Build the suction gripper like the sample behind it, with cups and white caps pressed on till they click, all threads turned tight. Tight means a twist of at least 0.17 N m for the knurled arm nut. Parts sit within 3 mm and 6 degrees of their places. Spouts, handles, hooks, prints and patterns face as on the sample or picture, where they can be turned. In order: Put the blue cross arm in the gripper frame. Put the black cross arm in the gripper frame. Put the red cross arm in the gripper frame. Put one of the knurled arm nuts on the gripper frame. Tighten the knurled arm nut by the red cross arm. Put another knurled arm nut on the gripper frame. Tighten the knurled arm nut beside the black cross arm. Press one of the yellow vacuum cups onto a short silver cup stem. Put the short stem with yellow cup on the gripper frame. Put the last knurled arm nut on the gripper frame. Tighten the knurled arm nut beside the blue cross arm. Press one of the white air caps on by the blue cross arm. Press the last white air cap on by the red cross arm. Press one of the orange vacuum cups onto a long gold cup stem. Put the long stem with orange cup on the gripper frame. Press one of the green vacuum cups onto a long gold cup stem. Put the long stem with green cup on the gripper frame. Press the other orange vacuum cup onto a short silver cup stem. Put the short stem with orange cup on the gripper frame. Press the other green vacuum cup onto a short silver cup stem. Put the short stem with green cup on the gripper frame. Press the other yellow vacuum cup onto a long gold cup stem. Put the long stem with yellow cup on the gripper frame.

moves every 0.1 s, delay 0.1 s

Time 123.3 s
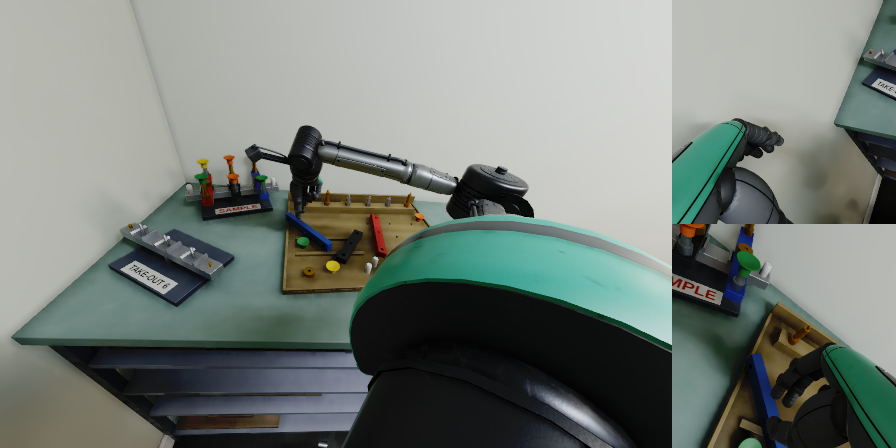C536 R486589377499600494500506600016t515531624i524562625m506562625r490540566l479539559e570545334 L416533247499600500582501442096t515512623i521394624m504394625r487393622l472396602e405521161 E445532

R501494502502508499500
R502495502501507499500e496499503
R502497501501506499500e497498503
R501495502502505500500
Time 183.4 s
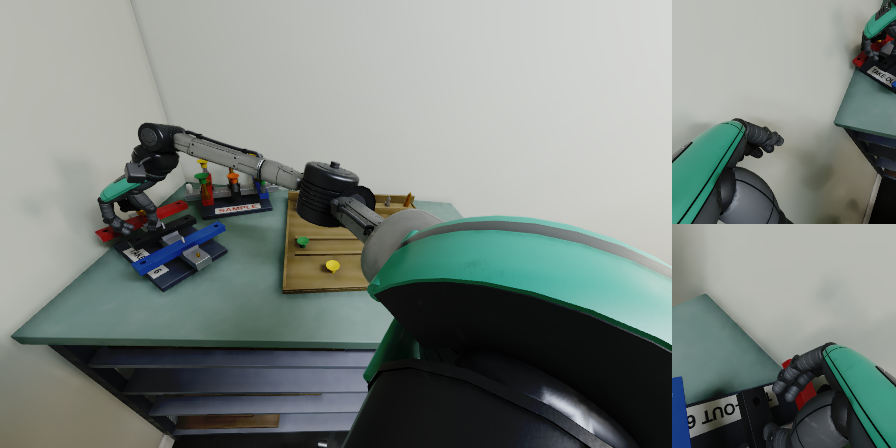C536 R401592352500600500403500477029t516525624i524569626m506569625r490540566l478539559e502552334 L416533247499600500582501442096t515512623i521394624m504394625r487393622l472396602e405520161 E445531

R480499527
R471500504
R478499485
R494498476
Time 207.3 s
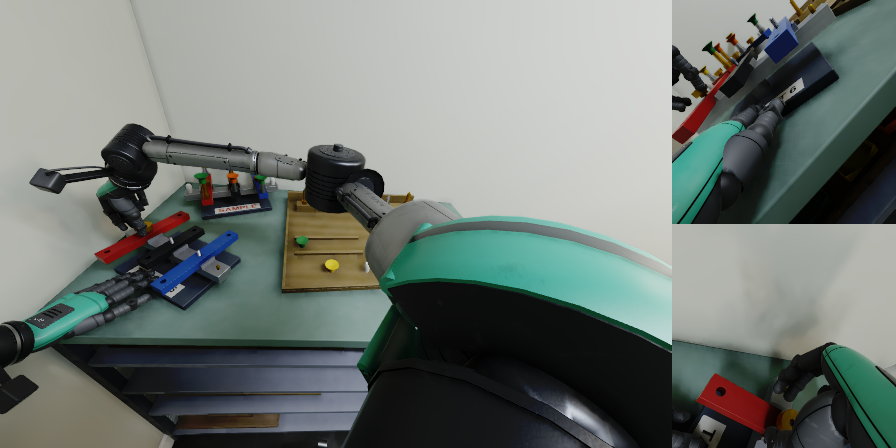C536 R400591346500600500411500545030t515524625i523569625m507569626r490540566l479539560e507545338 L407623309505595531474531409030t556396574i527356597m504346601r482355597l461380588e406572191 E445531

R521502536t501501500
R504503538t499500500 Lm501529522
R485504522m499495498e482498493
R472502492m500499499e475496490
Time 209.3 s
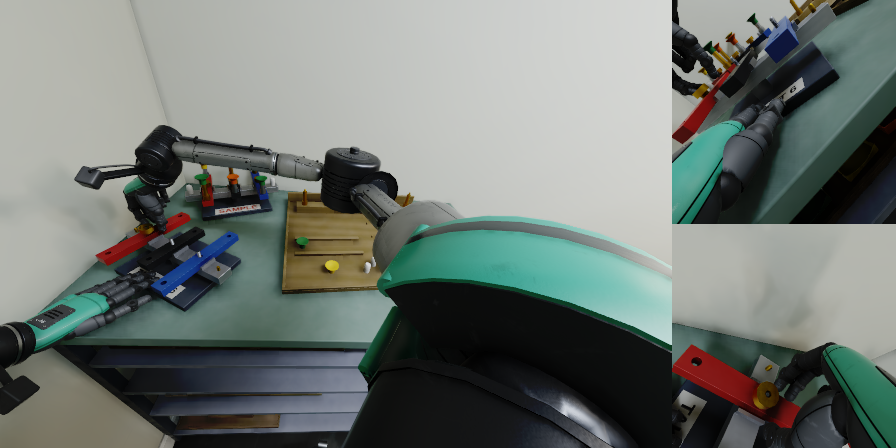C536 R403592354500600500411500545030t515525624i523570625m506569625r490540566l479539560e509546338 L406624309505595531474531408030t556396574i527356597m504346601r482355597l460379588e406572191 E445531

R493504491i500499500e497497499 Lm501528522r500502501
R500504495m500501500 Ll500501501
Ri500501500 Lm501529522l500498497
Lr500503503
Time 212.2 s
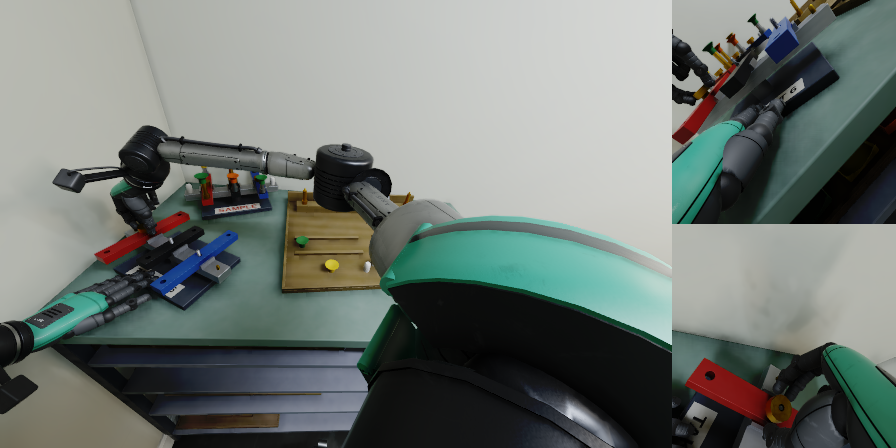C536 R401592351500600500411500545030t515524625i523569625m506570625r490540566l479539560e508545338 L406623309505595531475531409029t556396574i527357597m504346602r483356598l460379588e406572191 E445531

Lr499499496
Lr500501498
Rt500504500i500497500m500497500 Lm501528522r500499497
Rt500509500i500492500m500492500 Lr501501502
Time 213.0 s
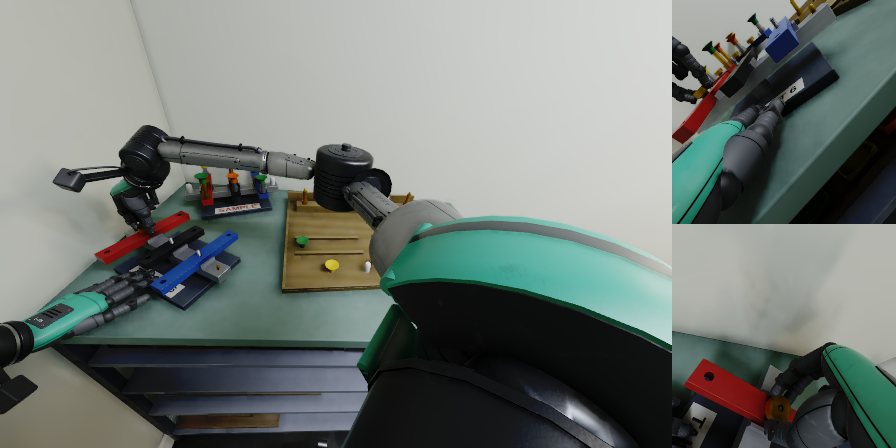C536 R401592351500600500411500545021t515529625i524564626m506565626r490540565l479539559e508545338 L407623309505595531475531408030t556396574i527356597m504346601r482355597l460379588e406572191 E445531

Rt504533485i498485494m499485493r500500497 Lr500501502
Rt503533485i498483494m499484493r500500497l501500497 Li499511510
Rt503532486r500500497 Ll500501501
Rt502529488i498484495m500485494r500500497l500500498 Lr500500501l500498497
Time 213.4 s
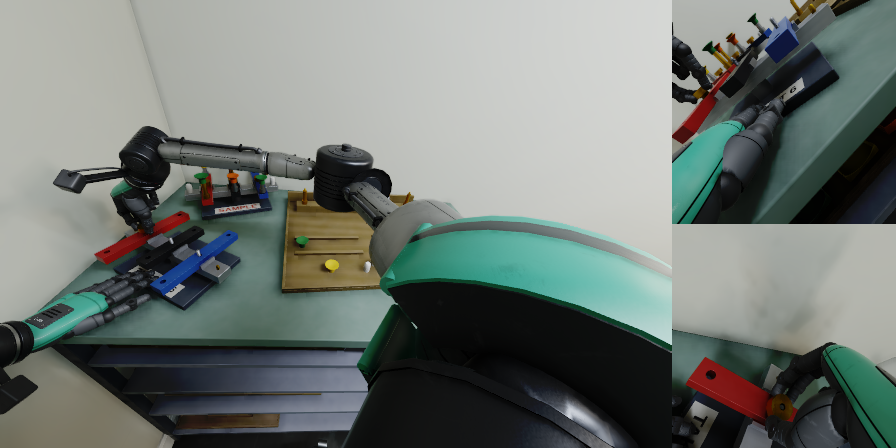C536 R401592351500600500411500545018t517532624i524564625m506565625r491540562l479539556e508545338 L407623309505595531475531408029t556396574i527357597m504346601r482355597l460379588e406572191 E445531

Rt502532486i497483494m500484493r500500497l500500498
R498501502500501500500l500500498 Li499511511
R498501502500508500500r499501498l500501498
R498501502500515500500t501525490i498487496m499487495r499501498l500501498 Lr500501500
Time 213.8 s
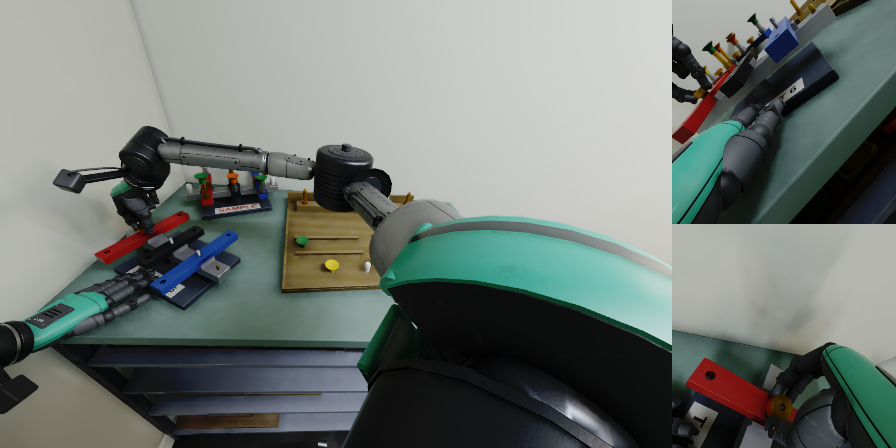C536 R401592351500600500412500547018t516531624i523564625m506565625r491540559l479539553e508545338 L407623309505595531475531408030t556396574i527357596m504346601r482355597l461379588e406572191 E445531

R498501502500519499500t501523492i499489497m499488496
R498501503500520499500r500501499l500501499
R498501503500520500500t503523492l500501499
R499501503500520500500t505525490i498489496m500487494r500502499 Lr500499499
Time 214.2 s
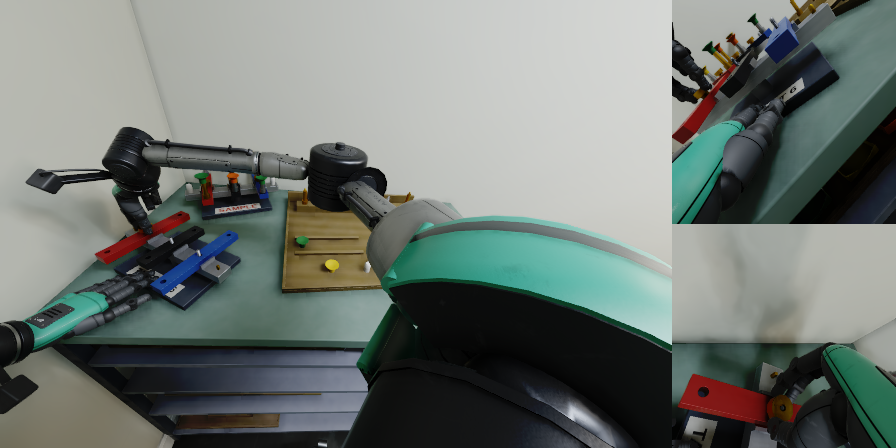C536 R401592350500600500427500568018t513531624i524563625m506566625r490541557l478540552e504544336 L407623309505595531474531409029t556396574i527357597m504346602r482355598l461379588e406572191 E445531

R499501503500521499500t506529488i498488495m500485493l500501499e487495493
R499501503500521499500t507531486i498486495m499483492 Lr500499498
R499501503500520500500t508533485i497486495m498482492r500501499
R499501503500520500500
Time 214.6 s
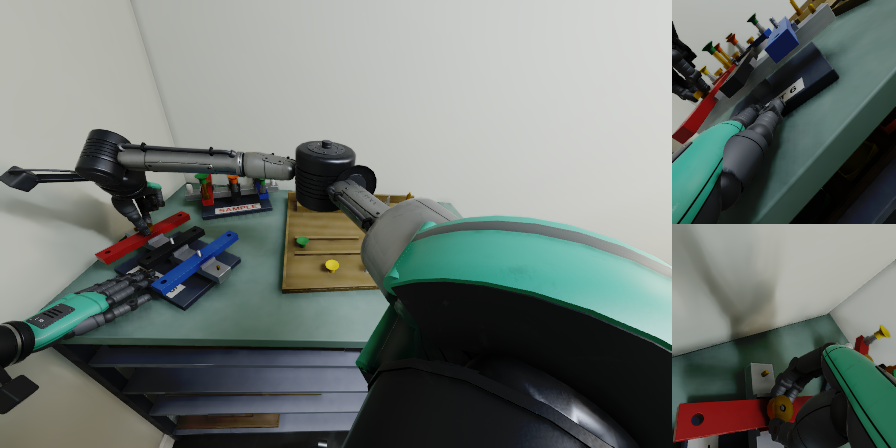C536 R401592350500600500450500587017t512532624i525562625m507566625r490542556l478542551e499543333 L407623309505595531474531409029t556396574i527357597m504346601r482355597l461379588e406572191 E445531

R499501503500520499500t510532486 Lr500501499
R499501503500521499500 Lr500500498
R500501503500521499500 Lr499499497
R499501503500519500500 Lr499498495
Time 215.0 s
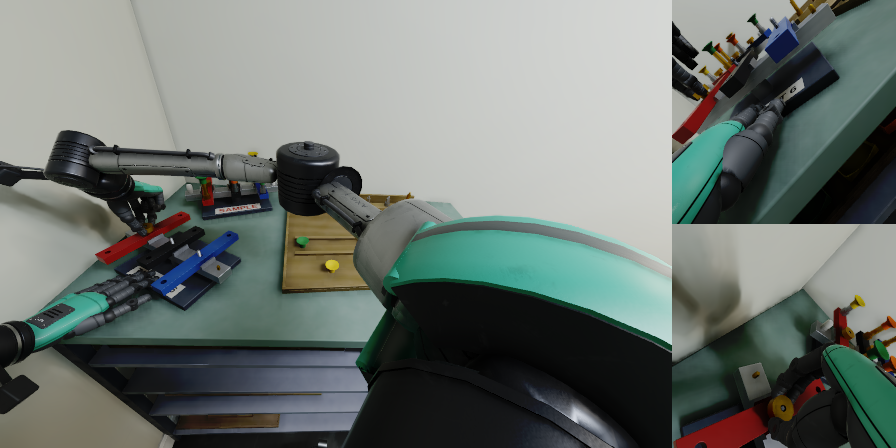C536 R401592350500600500477500597018t515531624i523563625m505565625r490543555l478542551e492544329 L407623309505595531474531409029t556396574i527357597m504346601r482355598l461379588e406572191 E445531

R499501502500512500500 Lr499497494
Re496496497 Lr499497494
Lr499496493
Lr500496494l500501501
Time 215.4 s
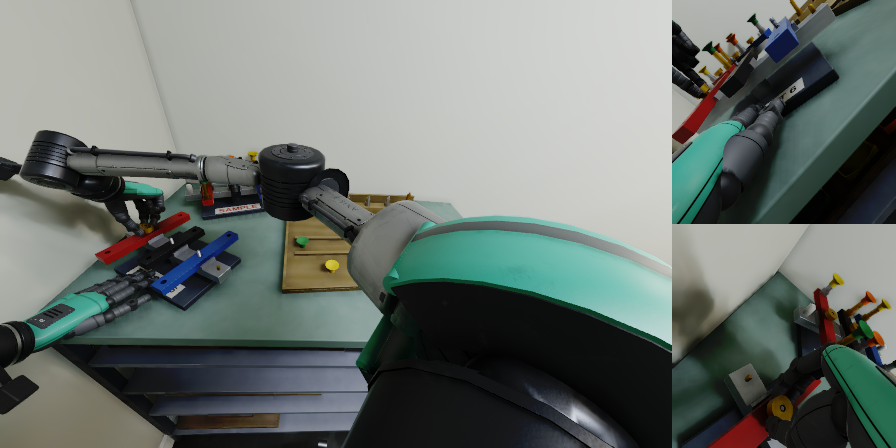C536 R401592350500600500491500600017t515531624i523563625m505565625r490543555l478542551e489543326 L407623309505595531474531409030t556396574i527356597m504346601r482354596l461379588e406572191 E445531

Rt504525490i499489496m500487495 Lr500498498l499498497
Rt501509498i500496499m500496499 Lr500500499
Rt500499500i500501500m500501500 Lr501500500
Rt500499500i499501500 Lr500502502
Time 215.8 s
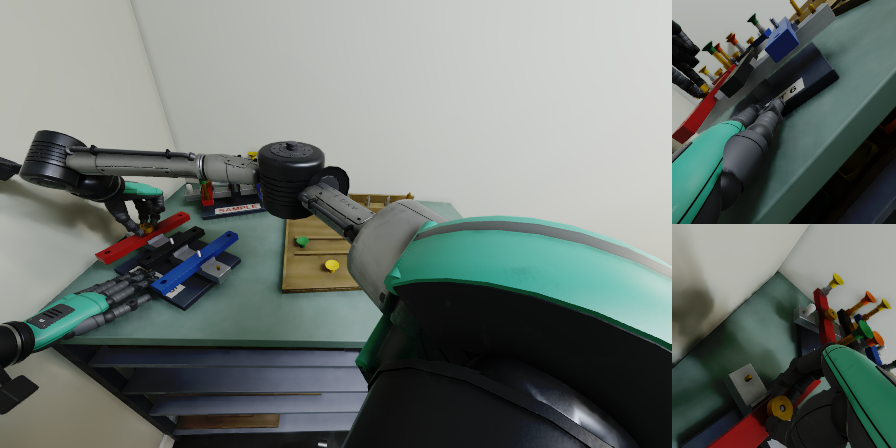C536 R401592350500600500491500600019t515530624i524563625m505565626r490543555l478542551e489543326 L407623309505595531474531409030t556396574i527356597m504346601r482353595l461380588e406572191 E445531

R499501502t500499500i499502500m500502500 Lr500502503
Rt500499500i499502500m500502500
Rt500495500i500505500m500505500r500499502l500499501 Lr500501501
Ri500505500m500503500
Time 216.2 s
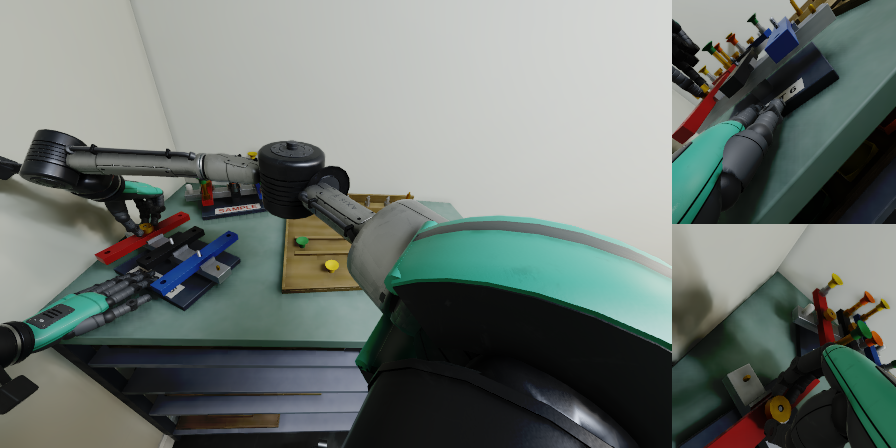C536 R401592351500600500491500600024t515528625i523566625m505568625r490543555l478542551e489543327 L407623309505595531475531408030t556396574i527357597m504346601r482354597l460379588e406572191 E445531

Ri501503500m501501500r500499505l501498505
Rt500499500r500499504l501499504 Li500511511
Rr500499507
Rl500499505
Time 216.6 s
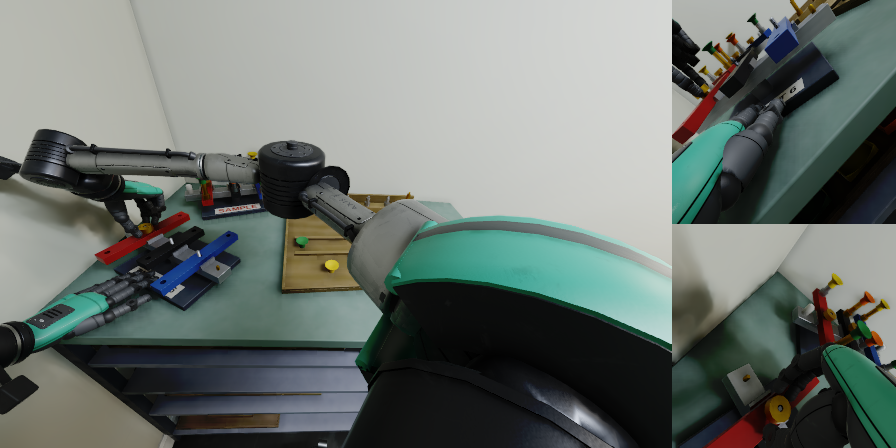C536 R401592351500600500491500600031t515524625i524570625m506570625r490541560l479540555e489543327 L407623309505595531475531408030t556396574i527356597m504346601r482355597l460379588e406572191 E445531

Rr500499505 Lr501501501
Rr500500502
hold
R498502502500499499500 Lr500501501
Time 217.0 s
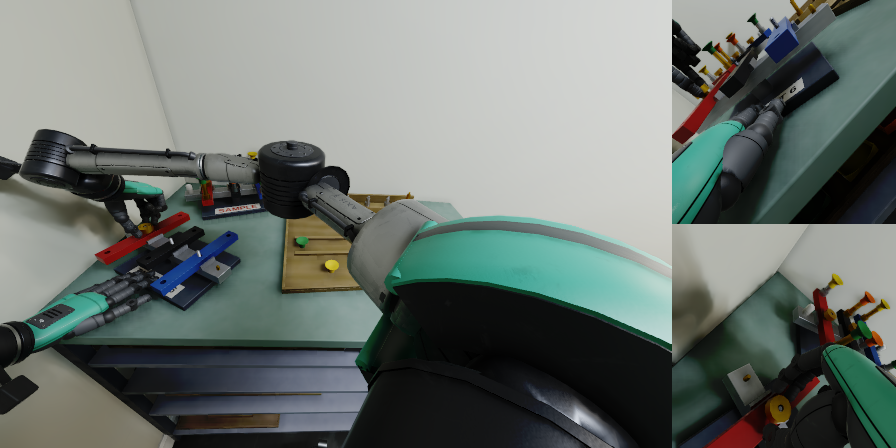C536 R401592351500600500491500600031t515524625i524570625m506569625r490540566l478539559e489543327 L407623309505595531475531408030t556396574i527356597m504346601r483355597l460379588e406572191 E445531

R498502502500493499500 Ll500501501
R499502502500487500500 Lr500501502l500498497
R500502502499483500500
R499502502499482500500
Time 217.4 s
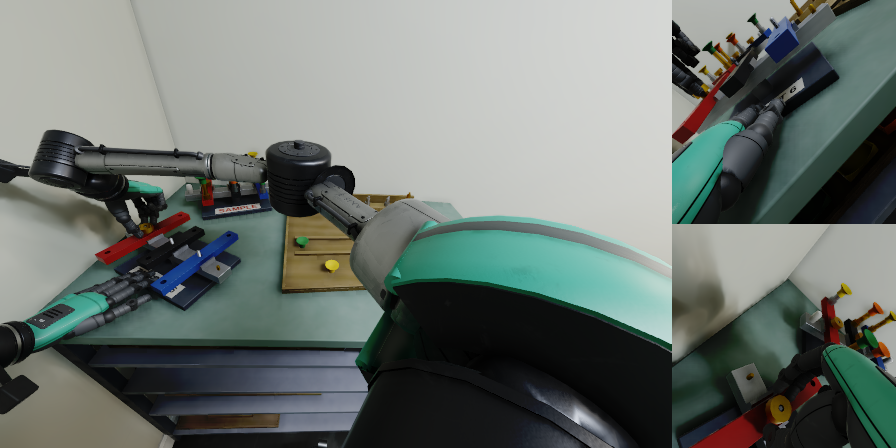C536 R401592350500600501475499597031t515524625i524570625m506569625r490540566l478539559e493543330 L407623309505595531475531408030t556396574i527356597m504346601r482355597l461380589e406572191 E445531

R498503502499483500500 Lr500501500
R498503502500483500500 Lr500501501
R499502502500483499500 Li499512511r500501500
R499502502499482500500 Lr500502502
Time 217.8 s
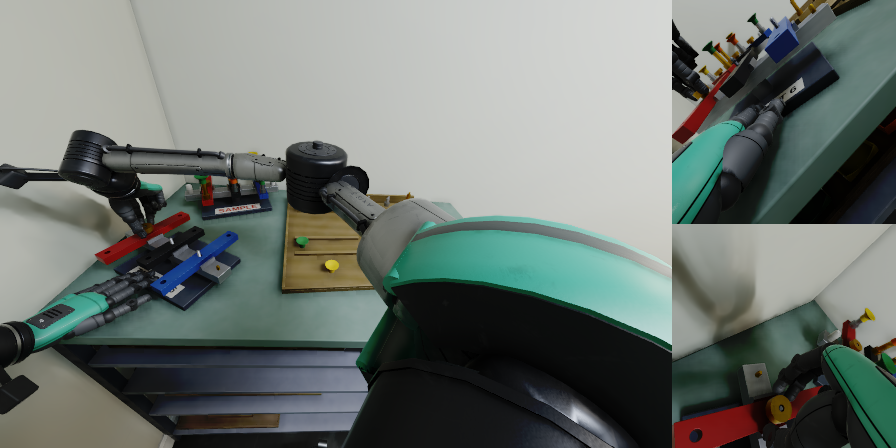C536 R401592351500600501452499588031t515524625i524570625m506569625r490540566l478539559e499544333 L407623309505595531475531408030t556396574i527356597m504346601r482355597l461379588e406572191 E445531

R499502502499482500500e513499507
R499502503499483500500
R498501502500483500500
R498503502500483500500
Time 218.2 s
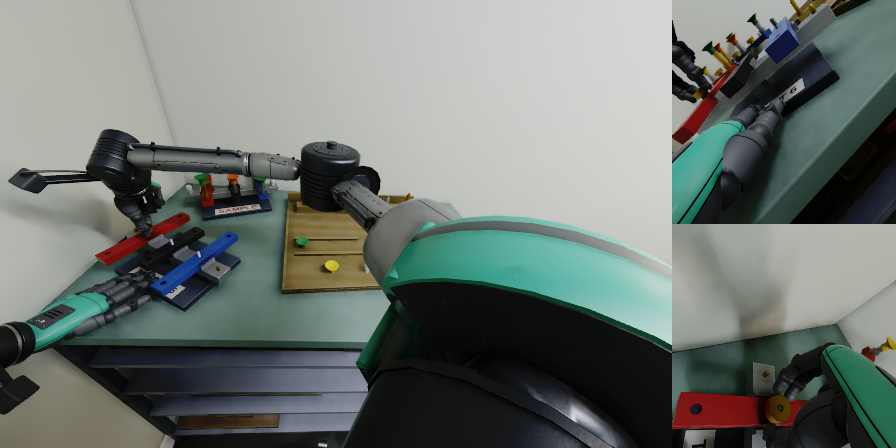C536 R401592351500600501431500572031t515524625i524570625m506569625r490540566l478539559e503544336 L406624309505595531475531408029t556396574i527357597m504346602r482355597l461379588e406572191 E445531

R498502502499483500500 Li500511511
R499502503499483500500
R499502502499483500500
R498502502500484500500
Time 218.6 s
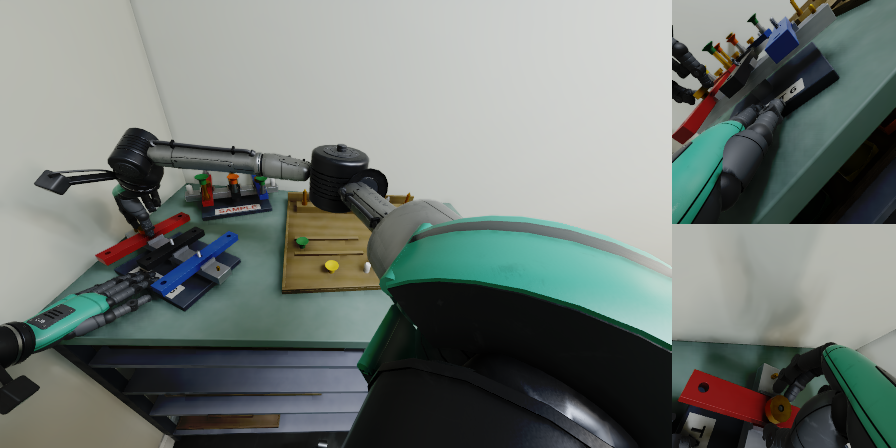C536 R401592351500600500415500553031t515524625i524570625m506569625r490540566l478539559e507545337 L406624309505595531475531409029t556396574i527357597m504346602r482355597l461379588e406572191 E445531

R498502502500489500500
hold
hold
Lr500502502
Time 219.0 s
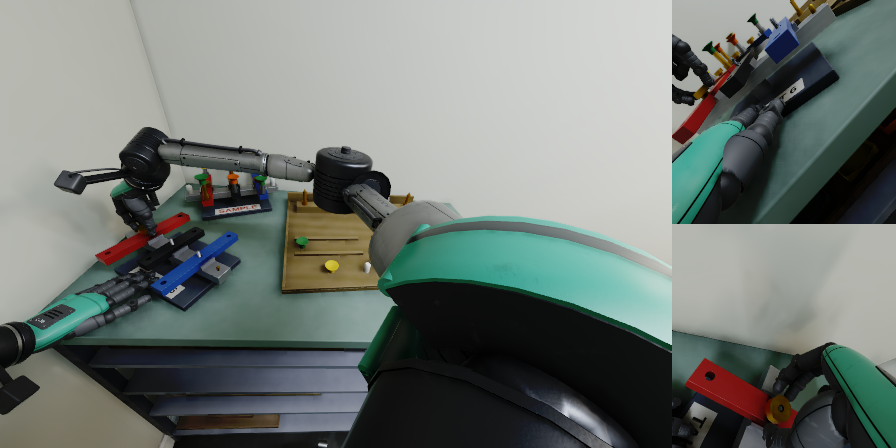C536 R401592351500600500410500545031t515524625i524570625m506569625r490540566l478539559e508546338 L406624309505595531475531408029t556396574i527357597m504346601r482355597l461379588e406572191 E445531

Rt500504500i500497500m500497500 Ll500501501
Rt500509500i500492500m500491500 Ll499498497
R499503502t500512500i500488500m500488500 Lr500502503
Rt500505499i500498500m500498499
Rt501515495i499496498m500494496r500500498l501501498
Rt503527489i497490495m499488493r500500497 Lr500502502
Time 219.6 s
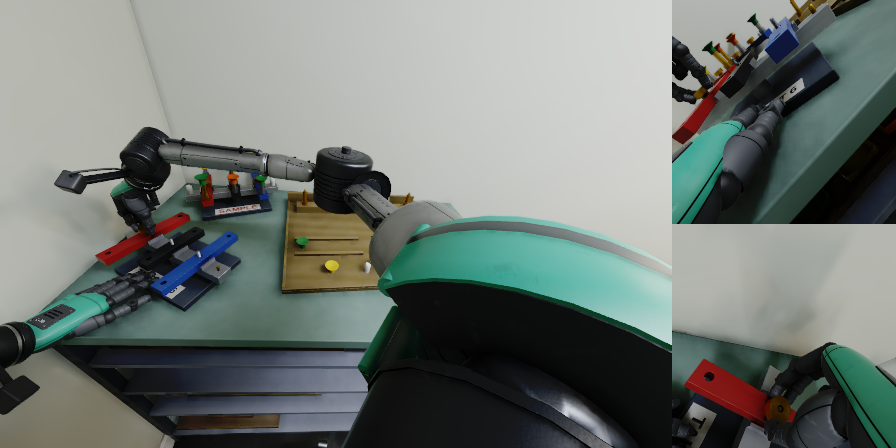C536 R401592351500600501411499545021t515529625i524565626m506565626r490540566l478539559e508546338 L406624309505595531475531409029t556396574i527357597m504346602r482355598l460379588e406572191 E445531

Rt504533485i497485494m499484492l501501497 Lr500501502
Rt504531486r500500497 Li500511511
Rt504532486i498483494m500482492r500500497l500500498
Rl500500498 Lr500501501
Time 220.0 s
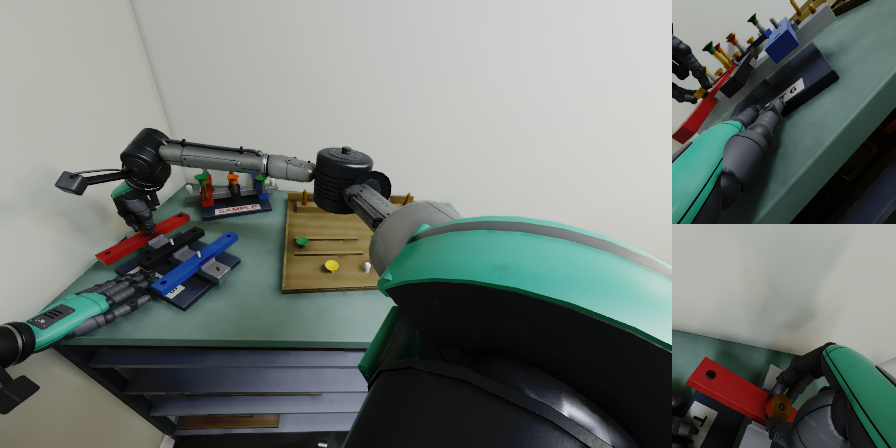C536 R401592351500600500410500545019t515531624i523565625m506565625r490540562l479540556e508546338 L406624309505595531475531408029t556396574i527357597m504346601r482355598l460379588e406572191 E445531

Rr500500497l500500498
R497502502499502499500
R497502501500508499500r499500497l500501498 Lr500501500
R498502501500515500500e495494499 Li500511510l500498497
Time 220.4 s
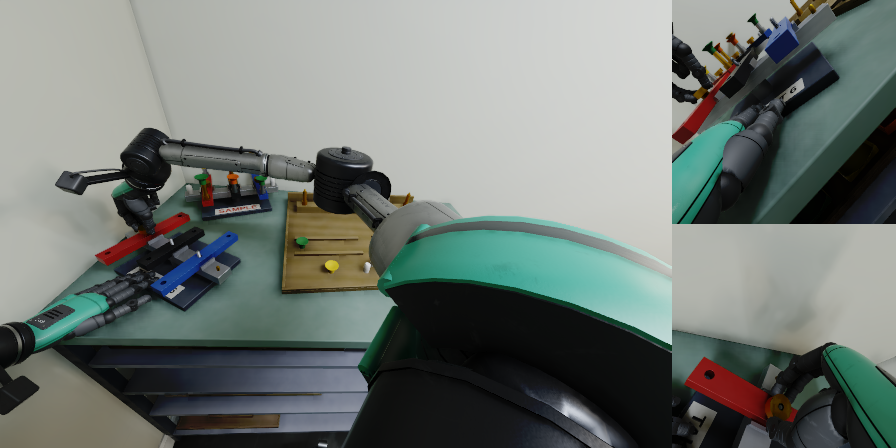C536 R401592351500600500412500547018t515531624i524564625m507565625r491540559l479540554e507546337 L406624309505595531475531408029t556396574i527357597m504346602r482355598l460379588e406572191 E445531

R498502501500519500500 Lr500501501
R498502502500520500500t506533485m498482492r500501499l500501498 Lr500502502
R498502503500521499500t506530488i497487496m498483493r500501499
R499502503500521499500t507525490i498490497m498485494
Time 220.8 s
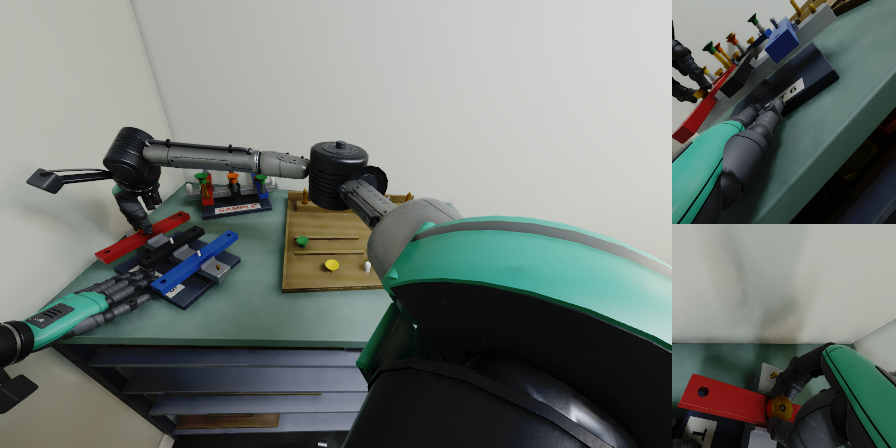C536 R401592350500600500427500568018t512531624i524562624m508566625r490541557l478541552e504544336 L407623309505595531475531409029t556396574i527357597m504346601r482355597l461379588e406572191 E445531

R499502503500520499500t508528489i498489497m498483493r500501499 Lr500502502
R499502503500519500500t509531487i498488496m498481492
R499502503500515500500t510533485i497487495m498480491r500502499 Li499511511
R500502503500511499500
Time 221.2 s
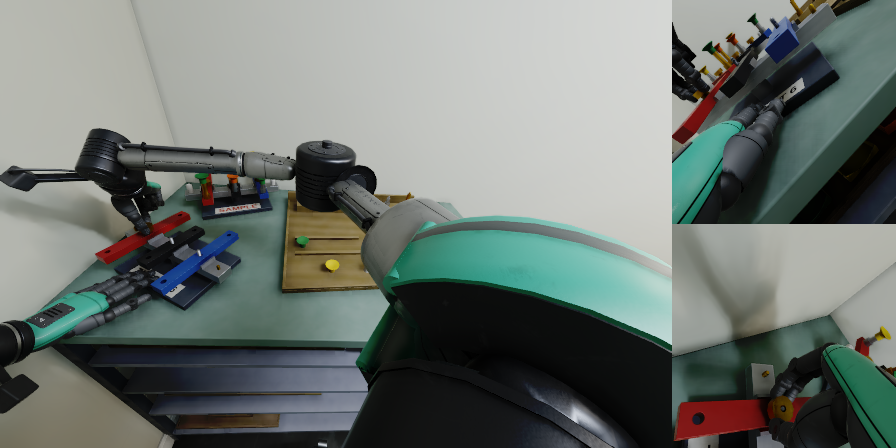C536 R401592350500600500448500586017t512532624i525561625m507566625r490542556l478541551e499543334 L407623309505595531474531409029t556396574i527357597m504346601r482356597l461379588e406572191 E445531

R500502504500508499500t511533485
R500502504500507499500 Lm501528522r500502503
R501502504499507500500 Li499511511
R501502504499508500500
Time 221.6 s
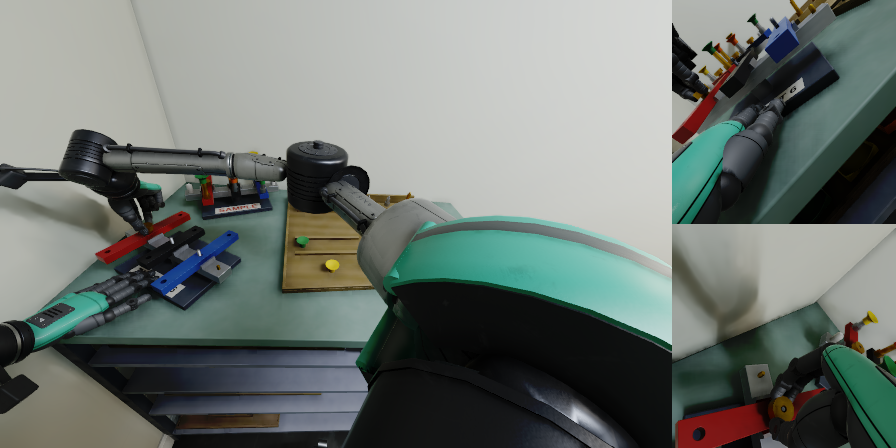C536 R401592350500600501458499591017t512532624i524561624m507566625r490543556l478542551e497543332 L407623309505595531474531409029t556396574i527357597m504346601r482355597l461379588e406572191 E445531

R501502503500508499500e495496496
R500502503500507499500
R499502502499499500500t512532485 L499501502500500500500
hold
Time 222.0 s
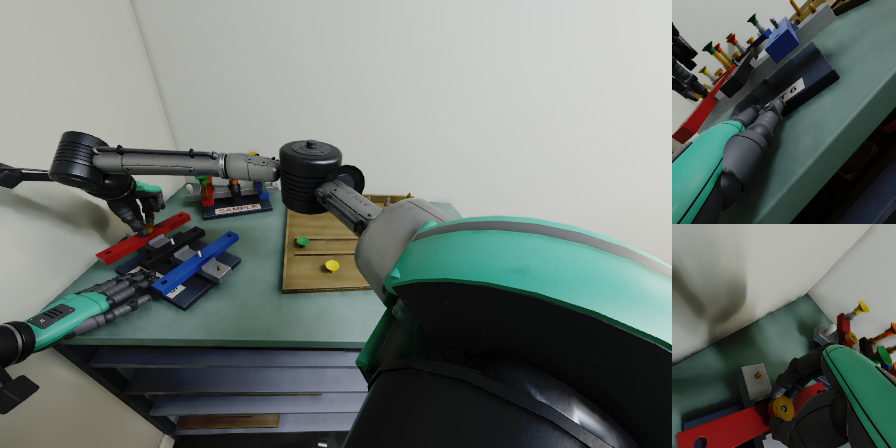C536 R400592350500600500466499594016t512532624i524561624m507566625r490543556l478542551e496543331 L407623309505595532474532409028t556396574i527357598m504347603r482356598l461379588e407573190 E445531

R500501502500498500500 Li499508508m501525517r500499499
Li500502502m500522514r500498498
Li500500499m500519513
R500502502 Li500498498m500517512
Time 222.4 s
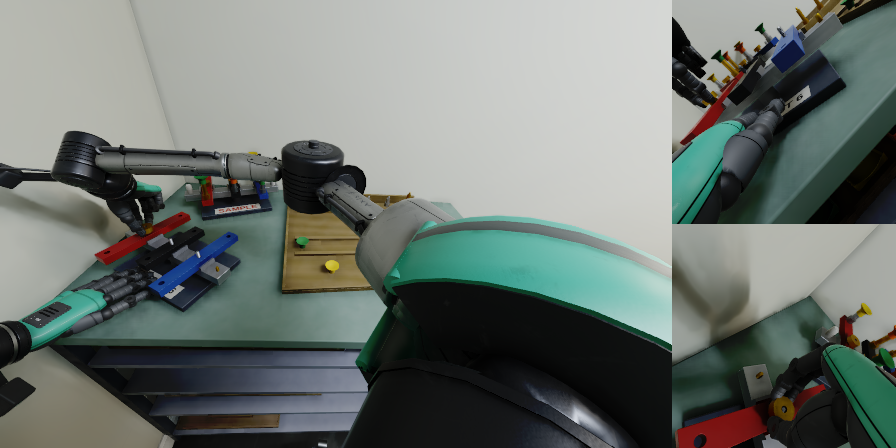C536 R401592350499600500462499593016t514532624i524561624m507566625r490543556l478542551e496543331 L407621310506593536475536410020t556396574i526365606m505357612r482356598l461379588e407573190 E445531

Li500497497m500516511
Li500498498m500515510
Rt507524491i498492497m499485494 Li500496495m500514510l500501501
R500501501t502507498i500498499m500495498 Li500494494m500513510l499498497
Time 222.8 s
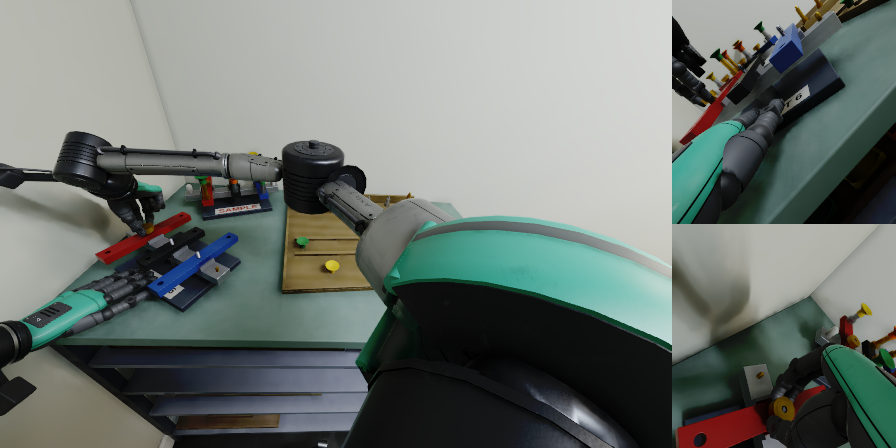C536 R401592350499600500462499592016t515532624i524561624m507566625r490543556l478542551e496543331 L407622310505594535475535410022t555396574i526363603m505354610r482355598l461379588e407573190 E445531

R500500501t500499500i500501500m500501500 Lm500512509
Rt500499500i500501500m500501500 Lm500511509
Rt500499500i500502500m500502500 Lm500511509
Rt501498500i500502500m500502500 Lm500510508
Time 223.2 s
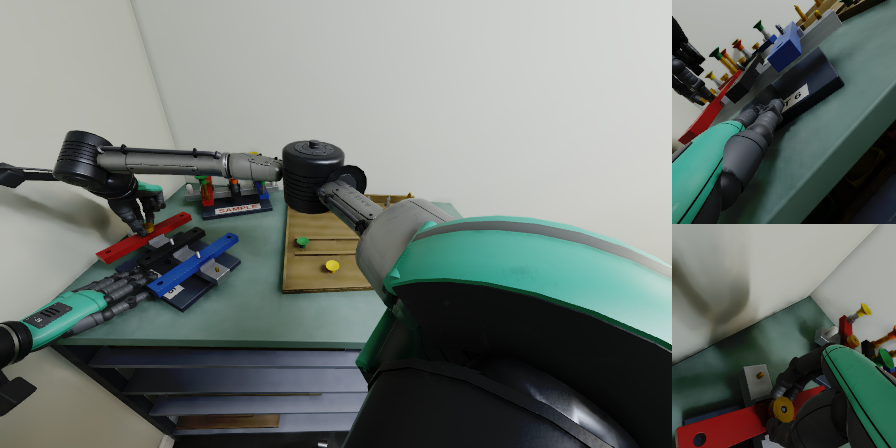C536 R401592350499600500462500593021t514529624i524563624m507568626r490543556l478542551e497543331 L407622310505594534475535410026t555396574i526357597m505353608r482355598l460379588e407573190 E445531

R499501500t501493500i500507501m500506500r500499502l500499501 Lm500509507l500498497
Rt501491500i500509501r500498504l500499503 Lm500508506
Rt500494500i500507501m499503500r500497505 Lm500507506
Ri500503500m499500500r500499506l501498506 Lm500504504
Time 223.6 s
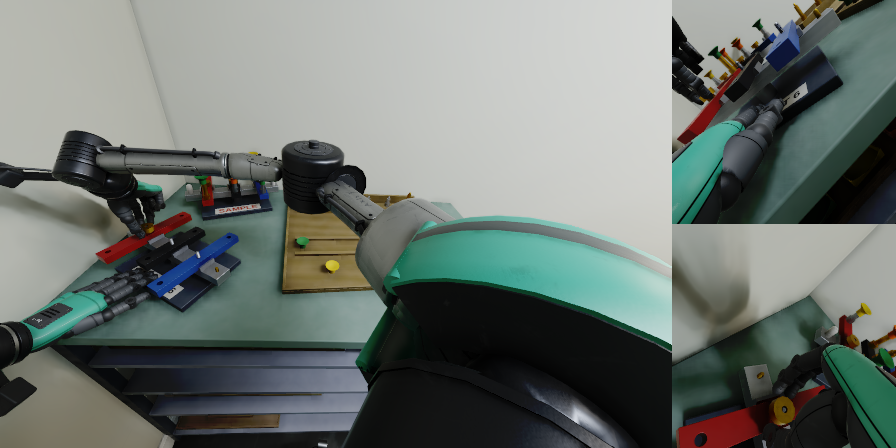C536 R401592350499600500462500593036t515522624i524571625m507573626r490541559l478540553e496543331 L407622310505594534475534410027t555396574i526357597m505351606r482355598l461380588e407573190 E445531

R501499501l501500504 Lm500503504
R505492502r500500504l500500503 Lm500503503
R513487503l500500502
R530490507r500500502l500499502
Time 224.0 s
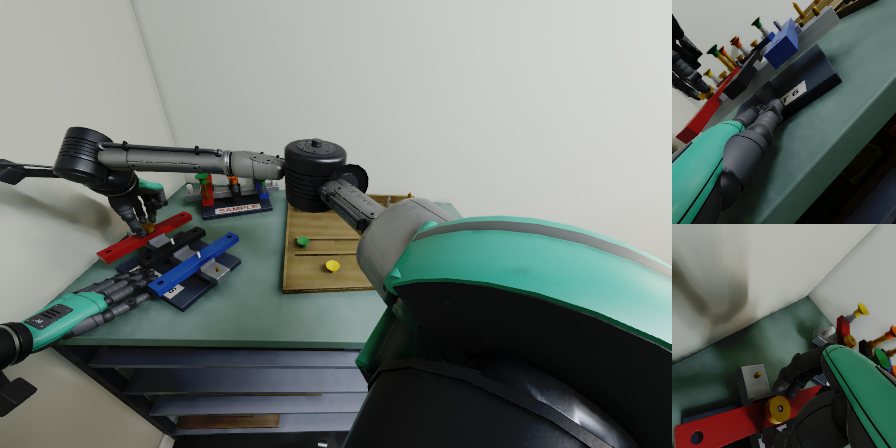C536 R403589351499600500462499593036t515521624i524571625m506573626r490540564l478540558e499542333 L407623309505594533475534409028t555396574i526357597m505349604r482355598l461380588e407573190 E445531

R547496511499501500500l501500501 Lm499504504
R555500513499502500500r500500501l501500501 Lm499503504
R556501513i500501500 Lm499503503
R556502513499501499500
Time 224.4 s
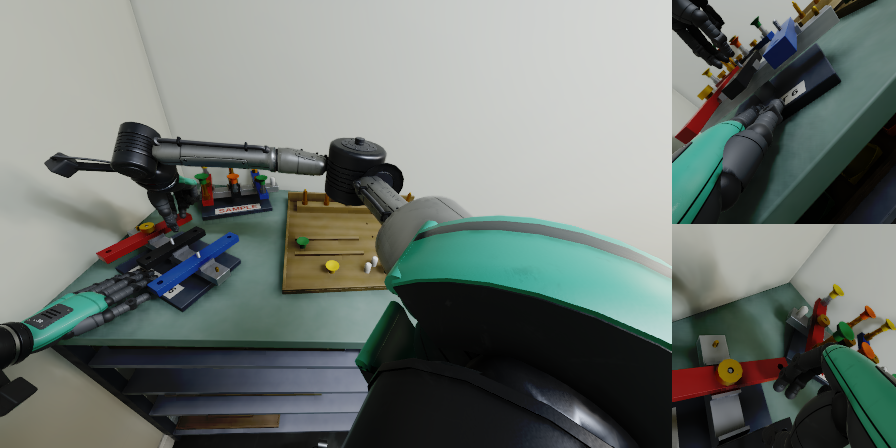C536 R424588355499600500464499593036t515521624i524572625m506573626r490540566l479539559e519542341 L407623309505594533475533409028t555396574i526357597m504348604r482355598l461380588e407573190 E445531

R556502513499501499500 Lm500503503
R556503513 Lm500503503
R556503513500501499500 Lm500503503
R556503513500502499500 Lm500503503
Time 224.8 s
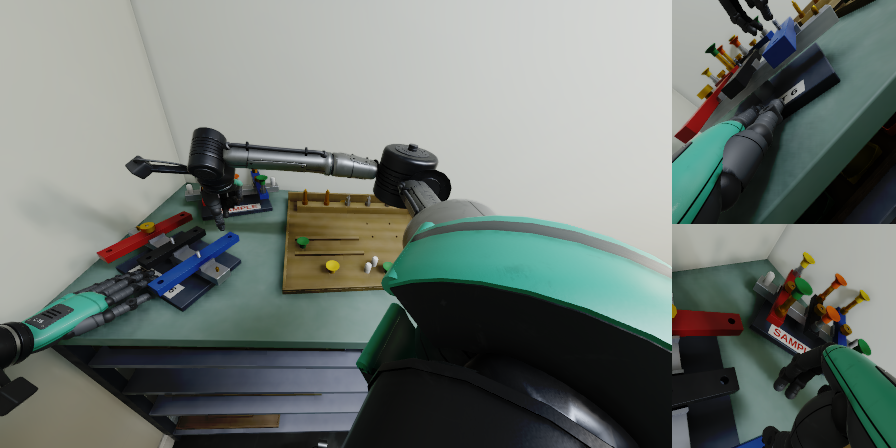C536 R447589361499600500465499594036t515521624i524572625m506573626r490540566l479539559e542543342 L407623309505594533475533409029t555396574i526357597m504348603r482355598l461379588e407573190 E445531

R556502513499502499500
R556503513
R555503513499501500500
R555503512 Li501500500
